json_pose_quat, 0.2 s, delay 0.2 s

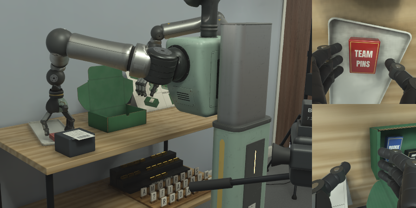R 574 -169 904, 1 18 -98, 0 98 18, 48, tips 0 -33 145, 23 32 147, 0 32 147, -23 32 147. L 589 337 803, 0 1 -100, 19 98 1, 74, tips 0 47 145, 23 -45 146, 0 -45 147, -23 -45 146. Base. Camera -892 1175 1302, 70 -68 -22, -69 -72 1
{"right": {"position": [0.574, -0.169, 0.904], "rotation": [0.004, 0.003, 0.996, 0.091], "gripper": 0.048, "thumb": [0.000, -0.033, 0.145], "index": [0.023, 0.032, 0.147], "middle": [0.000, 0.032, 0.147], "ring": [-0.023, 0.032, 0.147]}, "left": {"position": [0.589, 0.337, 0.803], "rotation": [0.001, 0.096, 0.995, 0.003], "gripper": 0.074, "thumb": [0.000, 0.047, 0.145], "index": [0.023, -0.045, 0.146], "middle": [0.000, -0.045, 0.147], "ring": [-0.023, -0.045, 0.146]}, "base": [0.000, 0.000, 0.000]}

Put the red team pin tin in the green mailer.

{"right": {"rotation": [0.005, 0.003, 0.996, 0.091], "thumb": [0.000, -0.034, 0.145], "ring": [-0.023, 0.033, 0.147]}, "left": {"position": [0.589, 0.338, 0.783], "rotation": [0.003, 0.096, 0.995, 0.003], "gripper": 0.076, "thumb": [0.000, 0.048, 0.145], "index": [0.023, -0.046, 0.146], "middle": [0.000, -0.046, 0.147], "ring": [-0.023, -0.046, 0.146]}}
